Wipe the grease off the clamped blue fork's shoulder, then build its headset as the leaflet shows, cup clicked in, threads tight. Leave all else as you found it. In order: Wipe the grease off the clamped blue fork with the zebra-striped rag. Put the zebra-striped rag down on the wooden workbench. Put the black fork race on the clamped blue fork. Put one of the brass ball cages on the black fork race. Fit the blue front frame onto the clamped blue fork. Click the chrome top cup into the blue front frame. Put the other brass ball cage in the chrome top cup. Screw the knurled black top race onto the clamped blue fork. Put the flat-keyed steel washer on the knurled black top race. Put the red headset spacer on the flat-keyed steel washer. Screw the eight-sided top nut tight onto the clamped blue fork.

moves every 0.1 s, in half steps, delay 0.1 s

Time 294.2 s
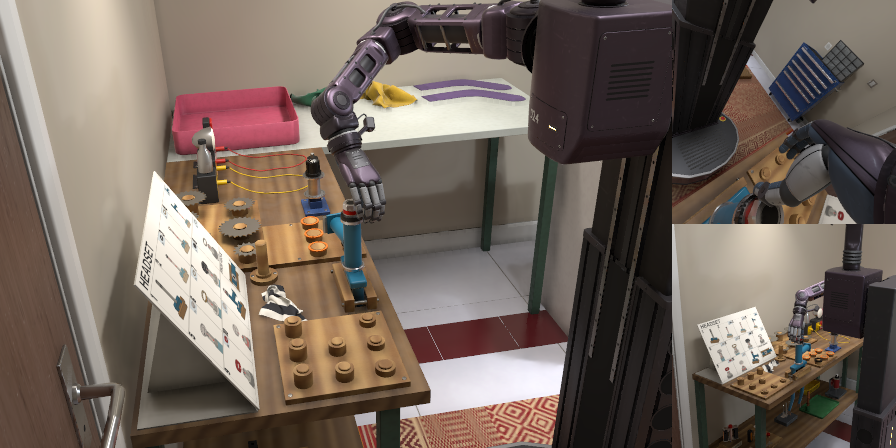C527 R511636532500600501550500414047t523509604i518568606m503569606r489569602l477571591e531568598

R454506503t488496500
R458506505t491492500
R472504520t496491500
R492500537t503494500e514492514
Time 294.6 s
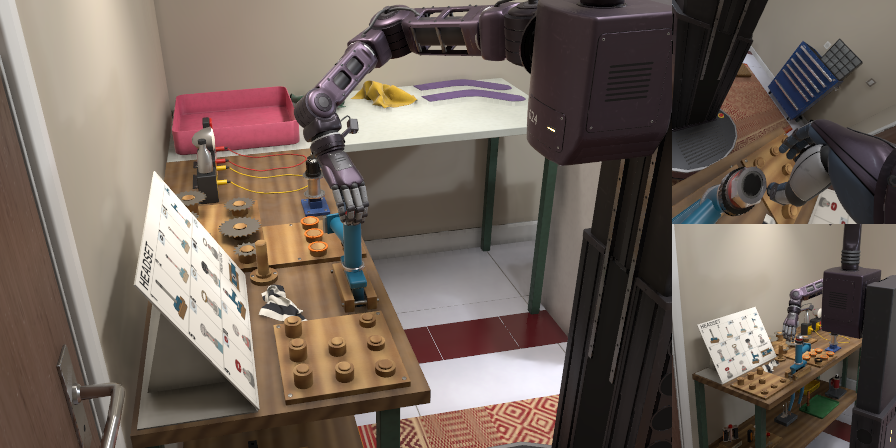C527 R502637531500600500551500414041t508516604i518568606m503569606r489569602l477571591e528569595

R512500547t506497501e527488527
R526498546
R522500528
R512500511t501500500
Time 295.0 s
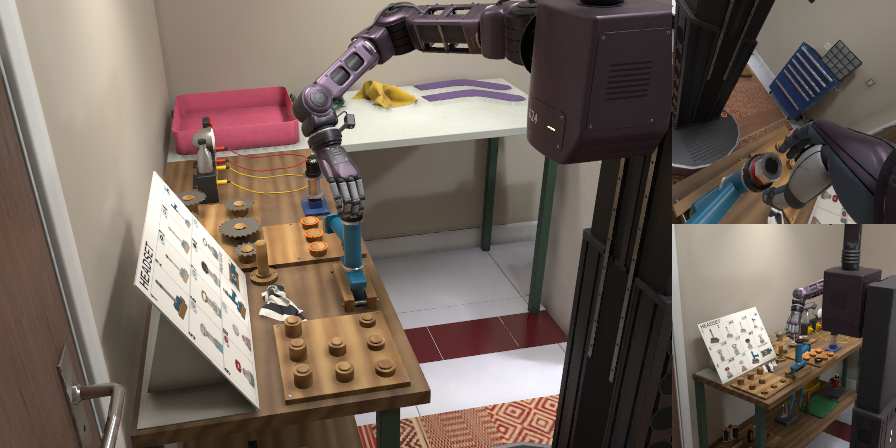C527 R502636539500600500551500414046t512510605i518568606m503569606r489569602l477571591e532567599

hold
hold
hold
hold
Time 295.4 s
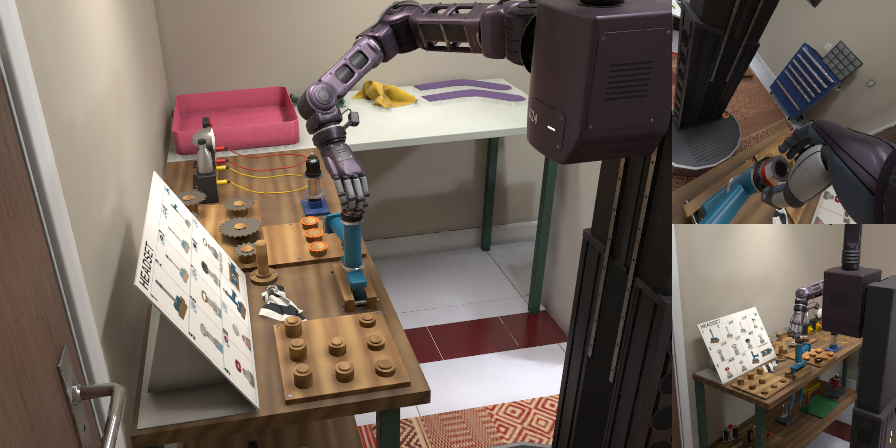C527 R503636541500600500551500414046t512510605i518568606m503569606r489569602l477571591e534567600

R502502499500492500500
R502502499500482500500
R502502499500472500500
R502502499500466500500
